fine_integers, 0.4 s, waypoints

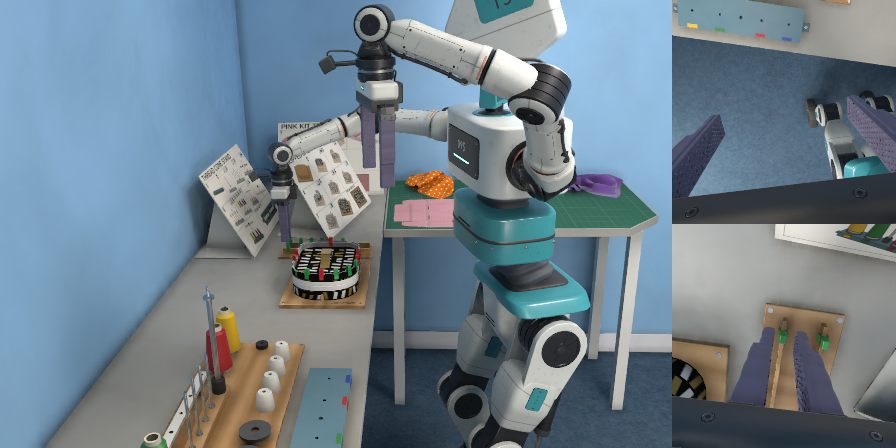R 541 -442 66, 0 0 -100, -28 -96 0, 21. L 430 329 463, 0 0 -100, 0 -100 0, 128. Base. Camera 705 1496 790, -15 -93 -34, -98 18 -4
54132,-44190,6638,-31073,4398,50,2094,43045,32949,46291,31407,8,14,12800,0,0,0

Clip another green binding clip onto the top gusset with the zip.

54083,-44179,4368,-31121,4407,19,2094,43041,32944,46288,31407,9,11,12800,-24,-2,1
